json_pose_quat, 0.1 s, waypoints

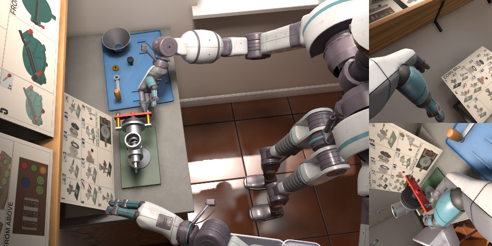R 647 -150 1037, -3 100 -1, 57 1 -82, 21, tips 21 29 153, 22 86 155, 9 55 93. L 696 301 1215, 60 -22 -77, -72 26 -64, 119, tips 21 14 152, 30 -130 154, 6 -130 154. Base. Camera 571 515 2225, -4 -44 -90, -100 8 0
{"right": {"position": [0.647, -0.150, 1.037], "rotation": [0.675, -0.675, -0.221, -0.198], "gripper": 0.021, "thumb": [0.021, 0.029, 0.153], "index": [0.022, 0.086, 0.155], "middle": [0.009, 0.055, 0.093]}, "left": {"position": [0.696, 0.301, 1.215], "rotation": [0.195, -0.539, 0.770, -0.279], "gripper": 0.119, "thumb": [0.021, 0.014, 0.152], "index": [0.030, -0.130, 0.154], "middle": [0.006, -0.130, 0.154]}, "base": [0.000, 0.000, 0.000]}

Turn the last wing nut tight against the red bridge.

{"right": {"position": [0.622, -0.148, 1.047], "rotation": [0.676, -0.675, -0.219, -0.197], "thumb": [0.022, 0.029, 0.153], "index": [0.022, 0.088, 0.155], "middle": [0.009, 0.054, 0.092]}, "left": {"position": [0.696, 0.300, 1.215], "rotation": [0.192, -0.540, 0.772, -0.274], "thumb": [0.021, 0.013, 0.152]}}
